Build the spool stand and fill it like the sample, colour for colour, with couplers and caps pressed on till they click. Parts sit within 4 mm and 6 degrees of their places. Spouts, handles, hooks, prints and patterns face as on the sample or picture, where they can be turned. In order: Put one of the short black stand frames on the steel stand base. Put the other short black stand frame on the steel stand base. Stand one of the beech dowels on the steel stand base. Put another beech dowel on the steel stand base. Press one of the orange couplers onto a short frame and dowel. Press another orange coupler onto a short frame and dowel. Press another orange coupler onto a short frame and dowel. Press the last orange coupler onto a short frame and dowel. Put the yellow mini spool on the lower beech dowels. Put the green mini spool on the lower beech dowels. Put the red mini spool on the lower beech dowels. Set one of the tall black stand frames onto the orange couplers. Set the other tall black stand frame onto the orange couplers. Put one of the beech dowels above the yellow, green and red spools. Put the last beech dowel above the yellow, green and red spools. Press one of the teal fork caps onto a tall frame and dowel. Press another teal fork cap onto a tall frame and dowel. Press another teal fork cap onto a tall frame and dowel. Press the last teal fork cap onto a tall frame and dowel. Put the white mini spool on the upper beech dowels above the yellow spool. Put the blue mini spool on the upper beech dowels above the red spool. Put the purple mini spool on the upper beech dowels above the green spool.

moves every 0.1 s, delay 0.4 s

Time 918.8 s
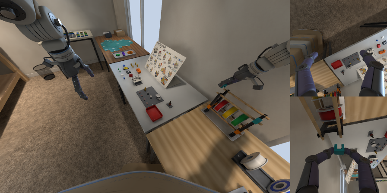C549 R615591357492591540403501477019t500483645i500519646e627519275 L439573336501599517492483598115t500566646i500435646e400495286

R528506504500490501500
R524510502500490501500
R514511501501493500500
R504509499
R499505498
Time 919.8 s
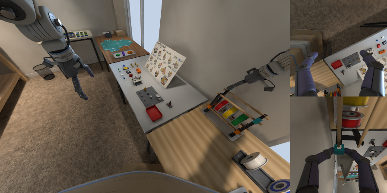C549 R631598359483591537409500459019t500483645i500519646e625524279 L439573336501599517492483598115t500566646i500435646e400495285

R501503499
R500502499501499501500
hold
R498498498500500500500
hold
hold
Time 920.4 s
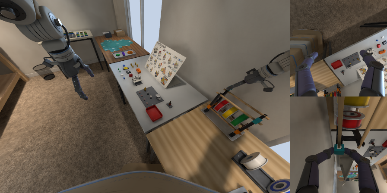C549 R632599359482591537409499458019t500483645i500519646e624525280 L439573336501599517492483598115t500566646i500435646e400495286

hold
R498499498
R498500498
R498502498
R499503498
R499503498
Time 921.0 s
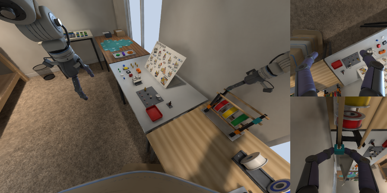C549 R631599359481591537409499458019t500483645i500519646e625525280 L439573336501599517492483598115t500566646i500435646e400495286

R499504498
R499504498
R499503498
R498502498
R498501498
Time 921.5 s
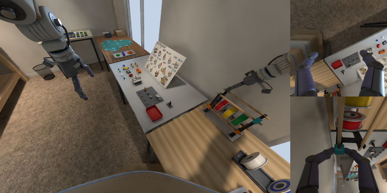C549 R631601359481591537409499458019t500483645i500519646e625526280 L439573336501599517492483598115t500566646i500435646e400495286

hold
hold
hold
hold
hold
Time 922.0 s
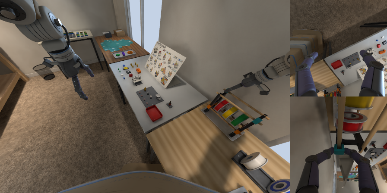C549 R631604359481591537409499458019t500483645i500519646e625528280 L439573336501599517492483598115t500566646i500435646e400495286

R498497498t500531483i500451465
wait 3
R499502498
R499506497
R500506496
R499506496500500500500
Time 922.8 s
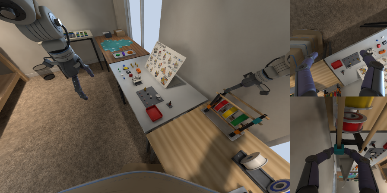C549 R631603359481591537409499458019t500483645i500519646e625527280 L439573336501599517492483598115t500566646i500435646e400495286

R499507497
hold
R499506497
hold
R499505497t500525488i500461477
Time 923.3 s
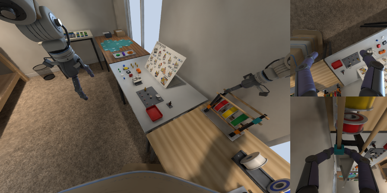C548 R632605359481590539409499458019t500483645i500519645e626529280 L439573336501599517492483598115t500566646i500435646e400495286

R498500498t500509497i500485495
R498496498t500499500i500501500
R498496499t500497500i500503500
Rt500496500i500504500
Rt500485500i500514500
R499496498
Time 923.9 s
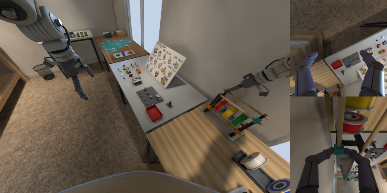C549 R632605359481591538409499458020t500482645i500519646e626528280 L439573336501599517492483598115t500566646i500435646e400495286

R499492498t500491500i500509500
R498486497
R496478492500499500500
R491472487500497500500t500500501
R481474477500494500500
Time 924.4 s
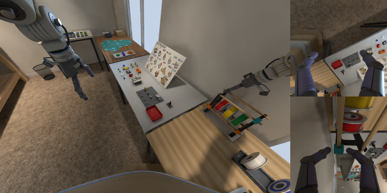C549 R631604359481591538409499458046t500468645i500531646e626528279 L439573336501599517492483598115t500566646i500435646e400495286

R473480468499492500500
R473489469499493500500
R476497475499494500500
R483501482499496500500
R489501488499497500500
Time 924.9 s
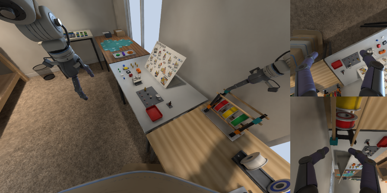C549 R626592352479591537412499452052t500466646i500534646e632521269 L439573336501599517492483598115t500566646i500435646e400495285

R494500494
hold
hold
hold
B500500498
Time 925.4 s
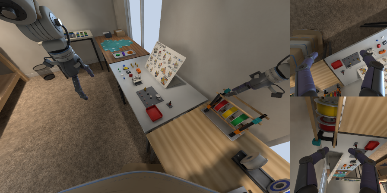C549 R617591342477591534416499445052t500466646i500534646e635522263 L439573336501599517492483598115t500566646i500435646e400495286

B498500492
B496501483
B495501474
B493501465
B491501456
B489502450
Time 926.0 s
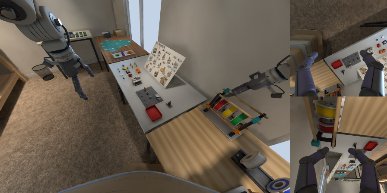C549 R616592342477591534416499445052t500466646i500534646e635522263 L439573336501599517492483598115t500566646i500435646e400495285

B488502443
B487502436
B486503430
B485503426
B484503423
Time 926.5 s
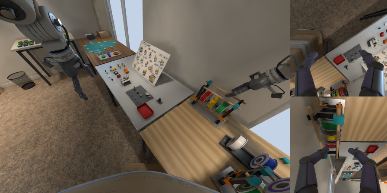C549 R616592342477591534416499445052t500466646i500534646e636522259 L439573336501599517492483598115t500566646i500435646e401495287

B483503421
B483503421
B483503419
B484503420
B485503424
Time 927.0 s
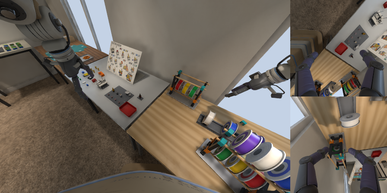C549 R616592342477591534416499445052t500466646i500534646e636522258 L439573336501599517492483598115t500566646i500435646e401495288

R498498499500500500500 B485503425
B486503431
R499498499 B486503436
B487502442
B490502449
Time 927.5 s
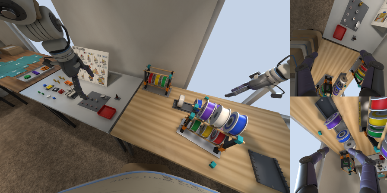C549 R616592342477591534416499445052t500466646i500534646e635522263 L439573336501599517492483598115t500566646i500435646e400495286

B491502455
B493501464
B494500473
B496500482
B498501491
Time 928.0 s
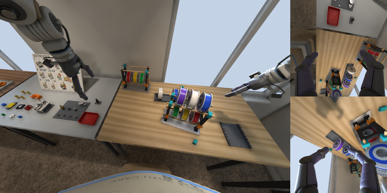C548 R616591342476591534416499445052t500466646i500534646e636522261 L439573336501599517492483598115t500566646i500435646e401495287

hold
hold
hold
hold
hold
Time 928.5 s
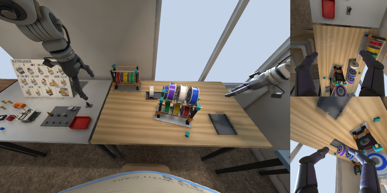C548 R616592342476591534416499445052t500466646i500534646e635522264 L439573336501599517492483598115t500566646i500435646e400495286

hold
hold
R495502495
R490506491500499500500
R483513484500497500500
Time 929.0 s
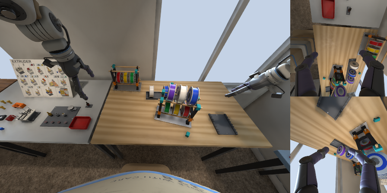C549 R616592342476591534416499445052t500466646i500534646e635522263 L439573336501599517492483598115t500566646i500435646e400495286

R476520478500495499500
R469526471500493499500
R463532466500491500500
R461534465500491500500
R460534466500491500500
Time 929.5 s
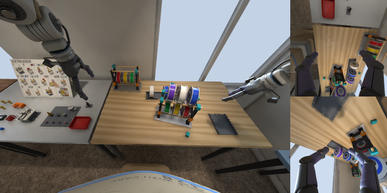C549 R611597337476591533418499443052t500466646i500534646e637524261 L439573336501599517492483598115t500566646i500435646e400495286

R459535467500491501500
R458537469500490501500
R460538475500490500500
R461539480500490500500
R469537488500491501500
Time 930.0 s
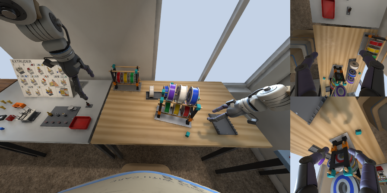C549 R590615319472592529429500430052t500466646i500534646e640532257 L439573336501599517492483598115t500566646i500435646e400495286

R479532495501493501500
R489524498501495500500
R497515499e496514504
R499507500e499510500
hold
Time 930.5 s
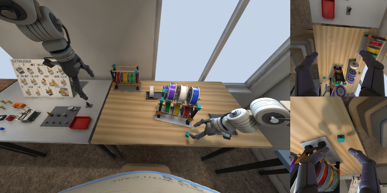C549 R571637309467591523442499419052t500466646i500534646e635541268 L439573336501599517492483598115t500566646i500435646e400495286

hold
hold
hold
hold
R501499499
hold
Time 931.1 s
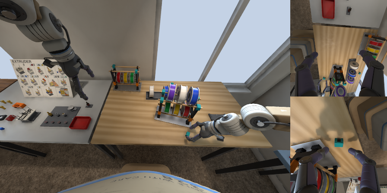C549 R569643309466591523444500417052t500466646i500534646e633547271 L439573336501599517492483598115t500566646i500435646e400495286

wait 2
R500501499t500505500i500495501
R499505499
R499509499t500506500i500495500
R499510499t500506500i500494500
R499509499t500506500i500494500
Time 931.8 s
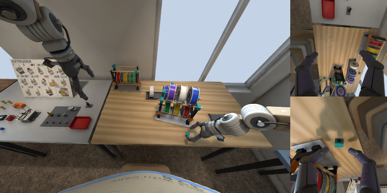C549 R570643309466591523444500417050t500467646i500533646e633547271 L439573336501599517492483598115t500566646i500435646e400495286

R500507500t500506500i500495500
R500504499t500506500i500494500
R499501499t500506500i500494500
Rt500506500i500495500
Rt500502499i500498499
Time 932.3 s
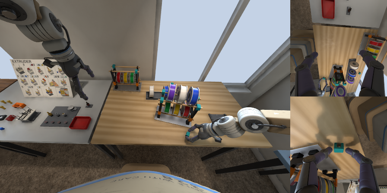C549 R569649309466591523444500417033t500476646i500525647e632550272 L439573336501599517492483598115t500566646i500435646e400495286

Rt500514494i500478491
R500499499t500527486i500461478
Rt500534479i500451467
hold
Rt500533480
hold
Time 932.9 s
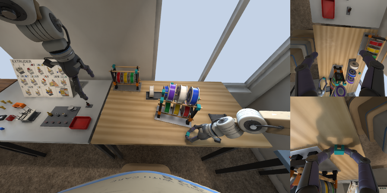C549 R569650309466591523444500417021t500482646i500520646e632551272 L439573336501599517492483598115t500566646i500435646e400495286

R499498499
R499492499
R501485500
R506475502
R513466505500501500500
R523460511500503500500
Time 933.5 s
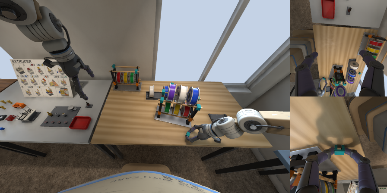C549 R569650309466591523444500417019t500484645i500520646e632551272 L439573336501599517492483598115t500566646i500435646e400495286

R531456519499503500500
R534457526499503501500
R532458531499503501500
R528458536499503500500e497479507
R523457540500503500500
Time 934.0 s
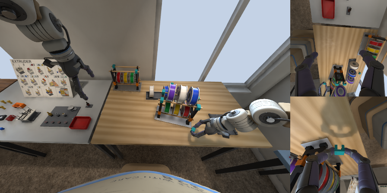C549 R577633313467591524442500419019t500484645i500520646e638540264 L439573336501599517492483598115t500566646i500435646e400495286

R516458542500503499500
R509458544500504499500
R502460545500505499500
R496463543500505500500
R493471536500504500500
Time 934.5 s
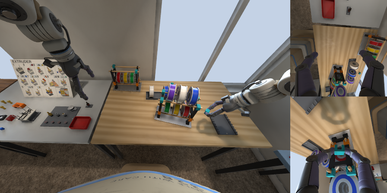C549 R592612330467591525438498422019t500484645i500520646e637532264 L439573336501599517492483598115t500566646i500435646e400495286

R492478529500503499500
R494486519500503499500
R495492512
R497496505
hold
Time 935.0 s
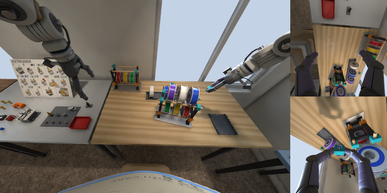C549 R594592354468591526432497427019t500484645i500520646e623522280 L439573336501599517492483598115t500566646i500435646e400495286

hold
hold
hold
R499499498
hold
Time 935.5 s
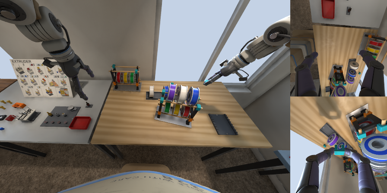C549 R592589361470591527430498429019t500484645i500520646e617520286 L439573336501599517492483598115t500566646i500435646e400495285

R500499498
hold
R499499498
hold
B501500502
B503500510
B505500521
B508500532
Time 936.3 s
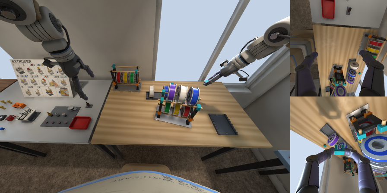C549 R592589360470591527430498429019t500484645i500520646e617520286 L439573336501599517492483598115t500566646i500435646e400495286

B511500542
B513500551
B515500558
B517501565
B519501573
